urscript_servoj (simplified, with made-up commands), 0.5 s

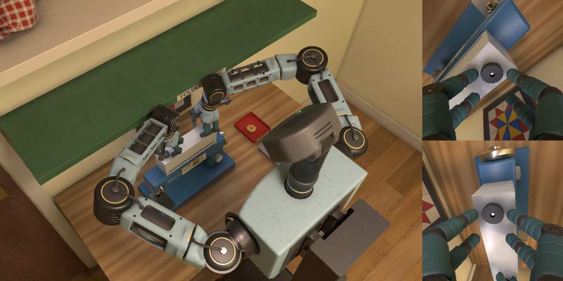R joints 105 31 -105 99 95 -73 -105, 506 -72 276, 17 9 -98, -98 15 -15, 35, tips 19 -26 132, 19 26 131, -19 26 131, -19 -25 131. L joints 106 31 -106 99 -88 72 110, 516 81 276, 21 -6 -98, 71 69 11, 34, tips 19 25 131, 19 -26 131, -19 -25 131, -19 25 131. Torso joints 769. Base. Camera -141 444 1349, 44 -38 -81, -65 -76 0
right: servoj([1.8346, 0.5377, -1.8329, 1.7192, 1.6541, -1.2682, -1.8349])
right: rq_move(174)
right: set_thumb([0.019, -0.026, 0.132])
right: set_index([0.019, 0.026, 0.131])
right: set_middle([-0.019, 0.026, 0.131])
right: set_ring([-0.019, -0.025, 0.131])
left: servoj([1.8444, 0.5448, -1.8501, 1.7200, -1.5314, 1.2596, 1.9240])
left: rq_move(176)
left: set_thumb([0.019, 0.025, 0.131])
left: set_index([0.019, -0.026, 0.131])
left: set_middle([-0.019, -0.025, 0.131])
left: set_ring([-0.019, 0.025, 0.131])
set_torso([0.769])
set_base([0.000, 0.000, 0.0000])

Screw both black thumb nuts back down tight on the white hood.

right: servoj([1.8032, 0.5385, -1.8046, 1.7157, 1.6882, -1.3390, -2.8273])
right: rq_move(175)
right: set_thumb([0.019, -0.025, 0.131])
left: servoj([1.8678, 0.5312, -1.8867, 1.7158, -1.5666, 1.2960, 2.9217])
left: rq_move(177)
left: set_index([0.019, -0.025, 0.132])
set_base([0.000, 0.000, 0.0001])
